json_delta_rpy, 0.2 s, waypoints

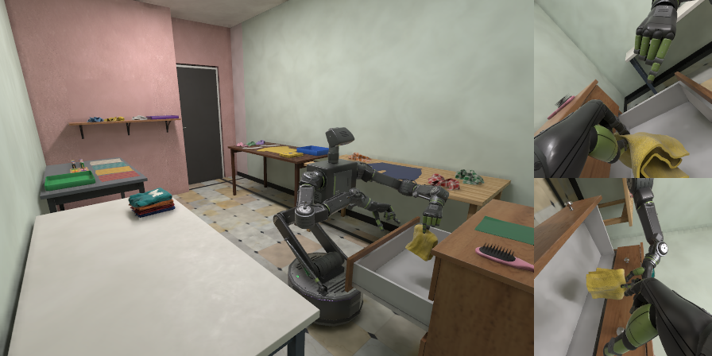R 446 -62 795, 71 -3 -71, 21 96 17, 62, tips 15 -6 125, 15 99 126, 6 43 74, -10 41 66, -21 39 59. L 554 68 767, 8 -33 -94, -22 92 -34, 0, tips 9 -37 123, 17 -50 125, 7 -45 62, -10 -43 56, -22 -42 51. Base. Camera 1049 -1215 1370, -79 55 -27, 58 81 -2

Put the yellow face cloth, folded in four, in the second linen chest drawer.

{"right": {"position": {"x": -4.8, "y": 29.4, "z": -1.0}, "rotation": {"roll": -3.9, "pitch": -5.7, "yaw": 3.2}, "grip": 0.64, "thumb": {"thumb_x": 0.2, "thumb_y": -0.7, "thumb_z": -0.1}, "index": {"index_x": 0.0, "index_y": -0.1, "index_z": 0.0}, "ring": {"ring_x": 0.0, "ring_y": 0.0, "ring_z": 0.1}, "little": {"little_x": -0.4, "little_y": 0.1, "little_z": -0.8}}, "left": {"position": {"x": 1.4, "y": -4.9, "z": 22.7}, "rotation": {"roll": 3.0, "pitch": 0.7, "yaw": 0.5}, "thumb": {"thumb_x": 11.1, "thumb_y": -35.9, "thumb_z": -18.4}, "index": {"index_x": 7.9, "index_y": 38.1, "index_z": -25.7}, "middle": {"middle_x": 0.0, "middle_y": 0.3, "middle_z": 0.6}, "ring": {"ring_x": -0.1, "ring_y": -0.3, "ring_z": -0.2}, "little": {"little_x": 0.4, "little_y": 0.0, "little_z": 0.0}}}
